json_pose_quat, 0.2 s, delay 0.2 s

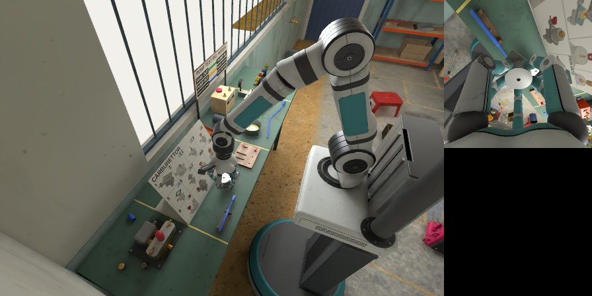R 459 111 167, 0 0 -100, 8 -100 -1, 44, tips 0 -28 146, 28 -9 146, 18 25 146, -18 25 146, -28 -8 146. Base. Camera 236 612 935, 28 -62 -73, -91 -40 -1
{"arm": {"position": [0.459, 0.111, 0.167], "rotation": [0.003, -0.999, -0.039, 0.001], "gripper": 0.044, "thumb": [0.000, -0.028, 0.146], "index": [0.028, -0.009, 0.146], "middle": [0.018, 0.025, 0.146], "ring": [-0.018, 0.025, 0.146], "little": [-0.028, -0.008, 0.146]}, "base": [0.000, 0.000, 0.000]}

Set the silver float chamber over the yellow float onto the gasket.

{"arm": {"position": [0.476, 0.020, 0.188], "rotation": [-0.003, -0.996, 0.094, 0.003], "gripper": 0.030, "thumb": [0.000, -0.016, 0.141], "index": [0.011, -0.002, 0.138], "middle": [0.007, 0.009, 0.138], "ring": [-0.008, 0.011, 0.139], "little": [-0.011, -0.003, 0.138]}}
